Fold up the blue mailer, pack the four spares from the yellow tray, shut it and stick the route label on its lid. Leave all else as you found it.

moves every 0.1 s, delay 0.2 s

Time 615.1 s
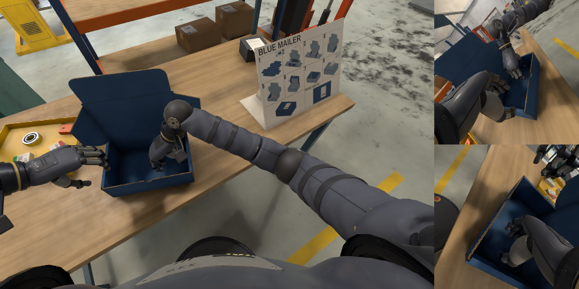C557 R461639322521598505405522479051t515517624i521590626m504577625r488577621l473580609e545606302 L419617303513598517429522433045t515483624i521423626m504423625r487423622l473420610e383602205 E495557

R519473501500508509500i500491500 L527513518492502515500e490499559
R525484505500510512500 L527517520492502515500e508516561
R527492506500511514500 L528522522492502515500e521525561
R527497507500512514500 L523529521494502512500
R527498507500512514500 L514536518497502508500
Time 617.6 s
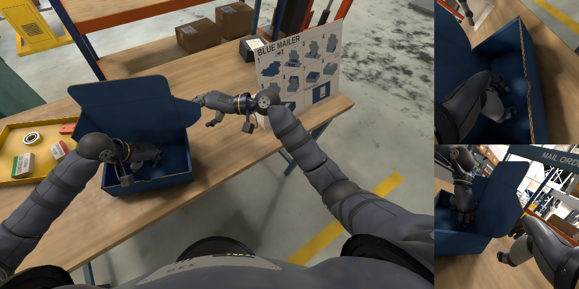C557 R485621353447584509421447531045t515517624i521577626m504577625r488577621l473580609e575617286 L438647323477597500425482436042t515483624i521429625m504422626r487423622l473420610e385610247 E495557

R488494476505499501500i500500499 Li502473500
R481491478505499501500 Li502472500
R476487482503501500500
R473484488501503500500 Li502471500
R473487493500507500500i501504501 Li502471500
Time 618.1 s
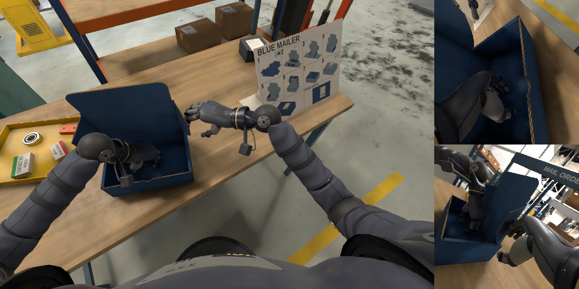C557 R481617340446582518422443526043t515517624i520574624m504577625r488577621l473580609e578621277 L438647323477597499425482436042t515483624i521429624m504423625r487423622l473420610e385610246 E495557

R473491496500512500500i501504501 Li502471500
R483496488499511497500i500501500e477510488
R497500475497505493500i500499500m500504500e494505490 Li502470500
R507502467495500490500e504502492
R511503464494497489500m500503500e506501494
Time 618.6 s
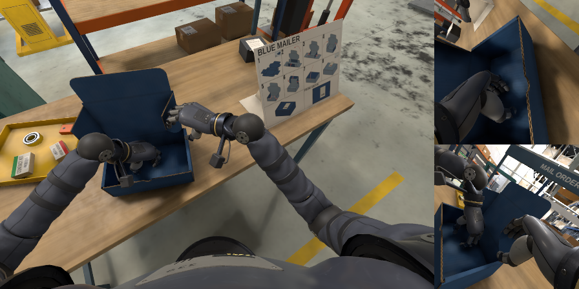C557 R471612333451584525425445538044t515517624i521578625m504575625r488577621l473580609e567626273 L438647323477597499425482436043t515483624i521427624m504423625r487423622l473420610e385610247 E495557

R511504464494497489500 Li503470499
R510504464494497489500m500499500
R508503474495498492500
hold
R500502501
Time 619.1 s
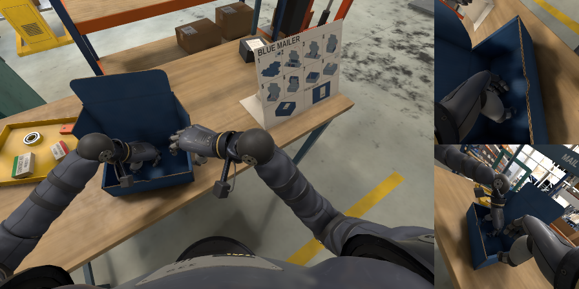C557 R477613312467593516415464539045t515517624i521577625m504578625r488577621l473580609e569627270 L438647323477597499425482436043t515483624i521426624m504423625r487423622l473420610e385610247 E495557

hold
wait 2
Li502470499
R499502505
R498502505
hold
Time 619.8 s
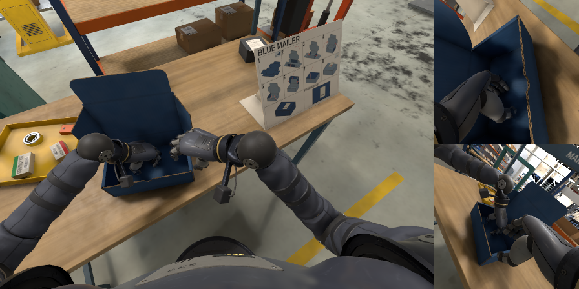C557 R478614311469594514415465539045t515517624i521577625m504577625r488577621l473580609e569627269 L438647323477597499425482436043t515483624i521427624m504423625r487423622l473420610e385610247 E495557

hold
R501501505499500500500 L498513499
R506499513494500505500 L499499496
R511497521489500510500 L500482492
R515495524486500512500 L503469492i502482498
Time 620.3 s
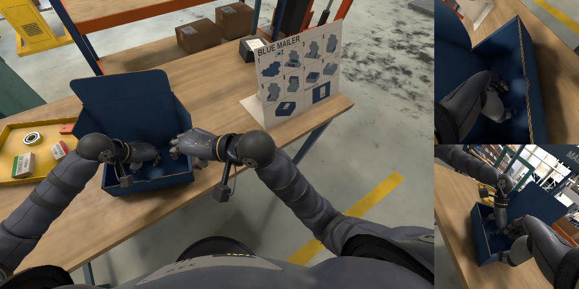C557 R477614311468594514415466539045t515517624i521577625m504577625r488577621l473580609e569627270 L438647322477597499425481436043t515483624i521426624m504423625r487423622l473420610e385610246 E495557

R516493522486500512500 L503460491i499514502
R516494521486501512500e507498500 L502459489i498523502
R514495522486501513500 L497462488500499500500i498522501
R513497523486501513500 L479477485502493499500i499512500e484487480
R512497524487501512500 L461492481505487498500e475479449
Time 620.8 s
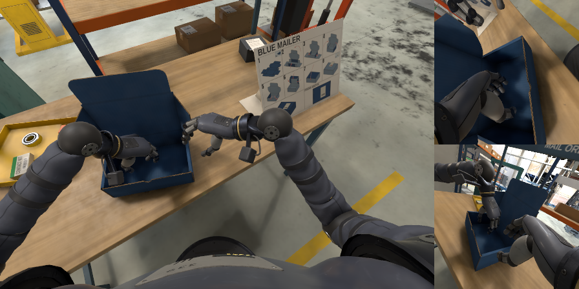C557 R484610321449586492423459549045t515517624i521577625m504577625r488577621l473580609e575625270 L438630317475597497426479436051t515483624i522411626m504423625r487423622l473420610e382605249 E495557

R510497520488500511500 L455499479507486497500e471466438
R508498518489500511500 L457499482507487497500e478466441
R506499520488501511500 L457500489506486497500e495483446
R503498523487501512500 L453501495506485497500e510499450
R499497524486501512500 L448502500506484497500e515507460
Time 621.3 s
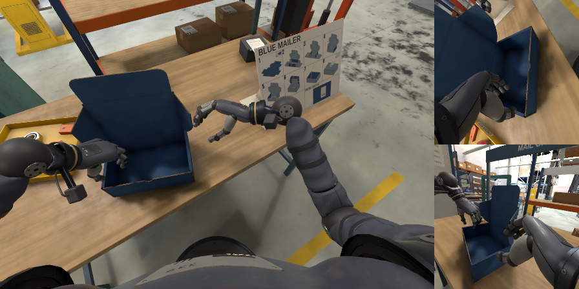C557 R490608333431568474433456560045t515517624i521577625m504577625r488577621l473580609e575624272 L421624308479598502439489421045t515483624i521423626m504423625r487423622l473420610e371592227 E495557

R494497524486501512500 L446502506505483496500
R491497523486500512500e485497514 L448502513503484496500
R489497523487500512500e493493516 L451502520502484496500
R489498523487500512500e498491517 L453502524502484497500
R489499522486500512500e498491517 L455502526502485497500
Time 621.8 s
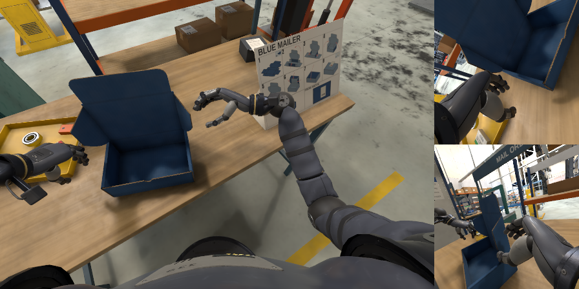C557 R488605345418542460444458572045t515517624i521577625m504577625r488577621l473580609e567623278 L394624310486599506465501406045t515483624i521423626m504423625r487423622l473420610e376594209 E495557

R492500516489501509500e498493512 L455502527501485497500
R496500507 L455502527500484497500
L455501527500484497500
L456501527500484497500
L456501528500483498500
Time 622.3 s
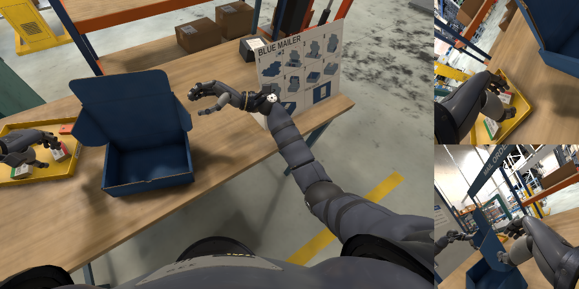C557 R483603354413518455451464580045t515517624i521577625m504577625r488577621l473580609e566620285 L369626324492600504494504400045t515483624i521423626m504423625r487423622l473420610e372594220 E495557

L456502528500483498500
L456502528500483498500
L456502529499482498500
L457501530499482498500
L457501531500482499500
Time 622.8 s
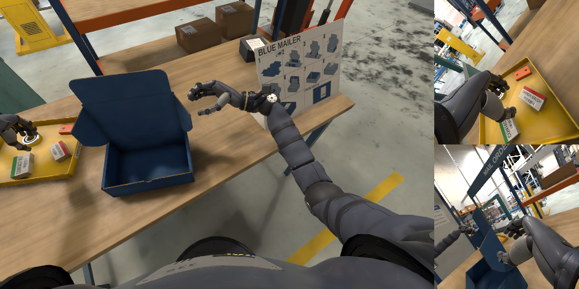C557 R483603353413519455451464580045t515517624i521577625m504577625r488577621l473580609e566620284 L345627339497600502525502403045t515483624i521423626m504423625r487423622l473420610e370591238 E495557

L461502528500484499500
L467501525500486499500
L479500517500491500500
L492500508500496501500
hold
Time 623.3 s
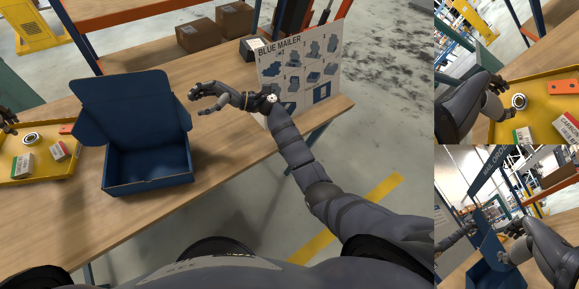C557 R483603353413519455451464580045t515517624i521577625m504577625r488577621l473580609e566620284 L323627353501600500554499416045t515483624i521423626m504423625r487423622l473420610e374587264 E495557

hold
hold
hold
hold
R501499498 L501499499
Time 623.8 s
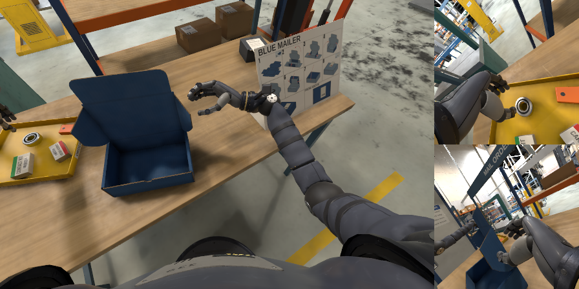C557 R483603353413519455451464580045t515517624i521577625m504577625r488577621l473580609e566620285 L321628356501600500557499418045t515483624i521423626m504423625r487423622l473420610e375586268 E495557

R501499497 L502499499
L501499499
hold
hold
hold
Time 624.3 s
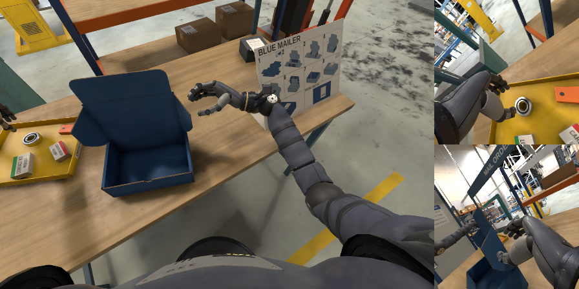C557 R483603353413519455451464580045t515517624i521577625m504577625r488577621l473580609e566620284 L321627355500600500557500418045t515483624i521423626m504423625r487423622l473420610e375586267 E495557

Lt500501501i500498501
Lt500508501i501490501m500495501r500506498l500502500
Lt500518501i502482501m501485502r501523486l503519496
Lt500525499i503476498m501476501r502537462l506537479
Lt500522498i502483498m502476499r503528453l505536462
Li501489498r502513464l503519458
Lr501501481l501505471
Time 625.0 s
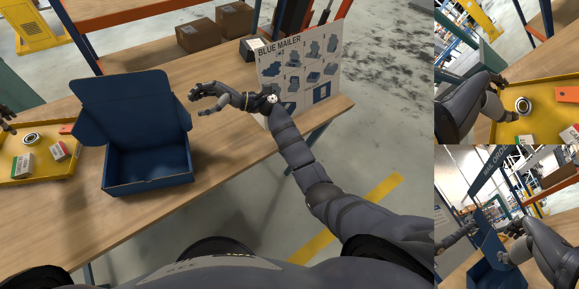C557 R484603353413519455451464580045t515517624i521577625m504577625r488577621l473580609e566620284 L321627355500600500557500418077t515500625i523405627m505409627r488448606l475442604e375586267 E495557

hold
Lt500497501i500502501m500501500r500499496l500500495
L501505499t500491502i500505501m500505500
L503513497t500492501
L504519495i500504500m500505500
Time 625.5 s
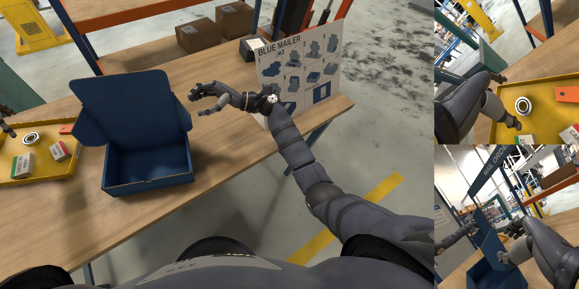C557 R484603353413519455451464580045t515517624i521577625m504577625r488577621l473580609e566620284 L321627355500600500557500418096t515512623i524396625m506394625r490460567l479461560e375586267 E495557

L504520495t501500500m500501500
L504522496t500494501i500503500m500504500r500500499
L503525496t500499500i500501500r499500500
L502526497t500494501i500502501r500500499
L501525499t500503499i500499500r500500501
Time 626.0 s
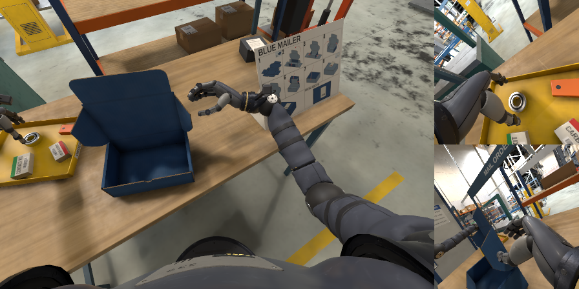C557 R484603353413519455451464580045t515517624i521577625m504577625r488577621l473580609e566620284 L323637353500600500557500418087t515504625i523402626m506400625r490460566l478461559e376590264 E495557

L501517500
L500507500i500499499
hold
hold
Lt500498500i499501500m498501500
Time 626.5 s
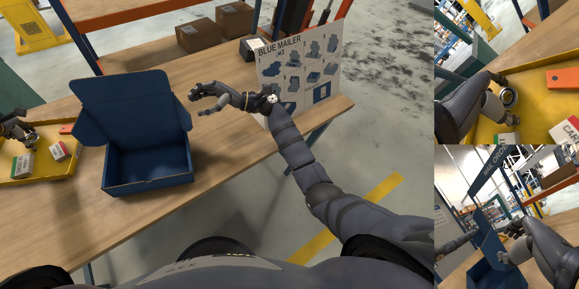C557 R484603353413519455451464580045t515517624i521577625m504577625r488577621l473580609e567620284 L323647352501600500557499418086t515503624i524402626m506402625r490460567l478461559e378593265 E495557

Lt502485501i498510501m498510500
Lt503479501i499510501m497509500
Lt503479501i499510501m499508500
Lt502484499i500510500m499507500
Lt502487499i499510500m500507501
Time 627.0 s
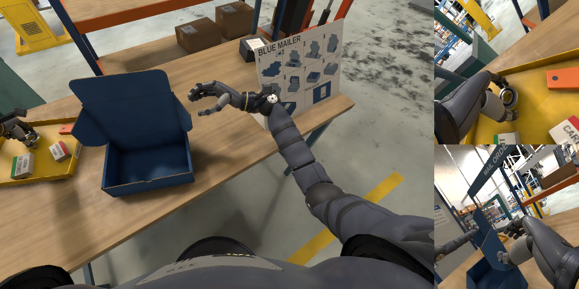C557 R484603353413519455451464580045t515517624i521577625m504577625r488577621l473580609e566620284 L323647353500600500557500418062t517488625i522411626m504411625r490460567l478461559e378593265 E495557

Lt502486499i500510500m500506501
Lt501483499m500506501
Lt501481498m501507500
Lt500482498
Lt499485498
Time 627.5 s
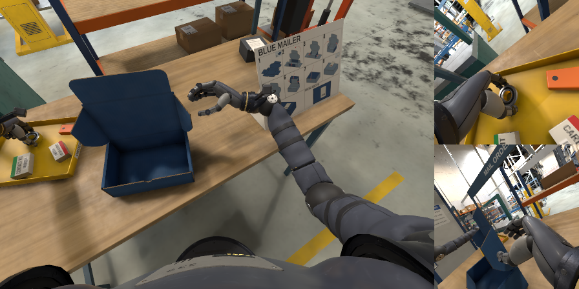C557 R483603353413519455451464580045t515517624i521577625m504577625r488577621l473580609e566620284 L323647353500600500557500418050t519481626i522415626m503416627r490460567l478461559e378593265 E495557

Lt498487498i499511499
hold
hold
hold
hold
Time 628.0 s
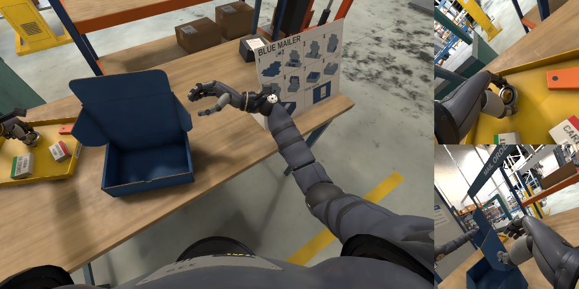C557 R483603353413519455451464580045t515517624i521577625m504577625r488577621l473580609e566620284 L323647353500600500557499418050t517481626i523415626m504416627r490460567l478461559e378593265 E495557

L500501499
hold
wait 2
L501481499
L504464497500501500500
L516462488501504500500
